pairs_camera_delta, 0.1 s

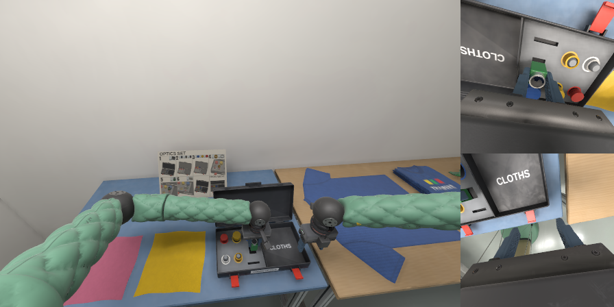R 304 353 648, 0 83 55, 99 -6 9, 70. L 105 394 753, -1 83 56, -100 5 -8, 28. Base. Camera 836, 0 -83 -55

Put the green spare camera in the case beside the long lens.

R: position x=+0 y=+0 z=+0 rotation rx=+0.0 ry=+0.0 rz=-0.1 | L: position x=-2 y=+0 z=+0 grip=-12 | base forward=+0 left=+0 turn_left=+0.0
